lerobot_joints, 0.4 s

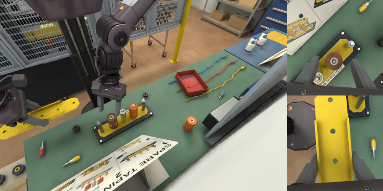R joints 95 77 -116 118 -57 6 -141, 376 -257 167, 0 34 -94, 100 0 0, 56. L joints 93 14 -120 100 -43 -13 -58, 459 -48 138, 23 -28 -93, -77 -64 0, 58. Torso joints 857. Base. Camera 760 -99 581, -52 36 -78, 54 84 3
{"right_j1.pos": 94.8, "right_j2.pos": 76.8, "right_j3.pos": -116.3, "right_j4.pos": 118.2, "right_j5.pos": -57.4, "right_j6.pos": 6.3, "right_j7.pos": -140.9, "right_grip.pos": 51, "left_j1.pos": 93.5, "left_j2.pos": 14.1, "left_j3.pos": -119.9, "left_j4.pos": 99.7, "left_j5.pos": -42.8, "left_j6.pos": -13.2, "left_j7.pos": -58.1, "left_grip.pos": 53, "t1.pos": 857.3, "forward.pos": 0.0, "left.pos": 0.0, "turn_left.pos": 0.0}

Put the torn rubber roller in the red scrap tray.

{"right_j1.pos": 94.8, "right_j2.pos": 76.8, "right_j3.pos": -116.3, "right_j4.pos": 118.2, "right_j5.pos": -57.4, "right_j6.pos": 6.4, "right_j7.pos": -140.9, "right_grip.pos": 36, "left_j1.pos": 92.9, "left_j2.pos": 13.9, "left_j3.pos": -120.3, "left_j4.pos": 99.1, "left_j5.pos": -42.2, "left_j6.pos": -13.4, "left_j7.pos": -58.6, "left_grip.pos": 53, "t1.pos": 857.2, "forward.pos": 0.0, "left.pos": 0.0, "turn_left.pos": 0.0}
